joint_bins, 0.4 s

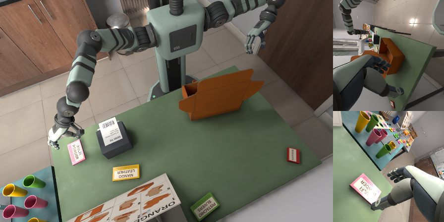R joints 148 43 5 62 70 -13 -8, 447 -641 106, -1 0 -100, 11 -99 0, 75, tips 12 -5 105, 18 83 105, 3 83 105, -11 83 102. L joints 160 86 70 131 72 -39 -123, 356 260 155, 51 -1 -86, 1 100 0, 60, tips 12 -3 104, 18 -76 105, 3 -75 105, -11 -76 102. Torso joints 517. Base. Camera 894 -317 821, -50 11 -86, 35 93 -9

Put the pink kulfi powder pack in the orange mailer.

102 140 133 133 105 143 145 237 128 128 128 128 128 128 128 128 128 128 128 128 128 129 128 128 129 128 128 190 128 128 128 128 128 128 128 128 128 128 128 128 128 128 128 128
